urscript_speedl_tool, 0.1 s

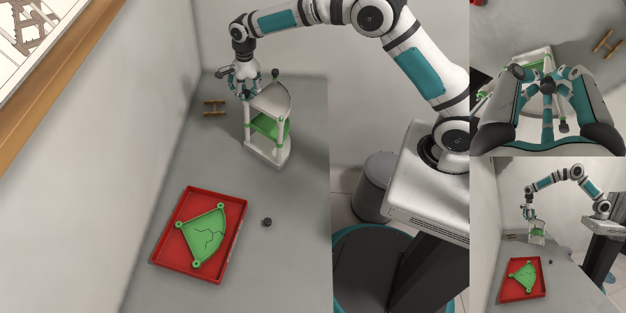R -3 818 980, 0 100 0, 42 0 91, 34, tips 0 -25 146, 24 -7 146, 15 21 146, -15 20 146, -24 -7 146. Base. Camera 1110, -4 77 64, 100 5 0

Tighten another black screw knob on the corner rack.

speedl(in_tool([0.000, 0.000, 0.003, -0.04, -0.02, -1.98]), a=5)
rq_move(198)
set_thumb([0.000, -0.008, 0.011])
set_index([0.000, 0.000, 0.000])
set_middle([0.000, 0.000, 0.000])
set_ring([0.000, 0.000, 0.000])
set_little([0.000, 0.000, 0.000])
set_base([0.000, 0.000, 0.00])
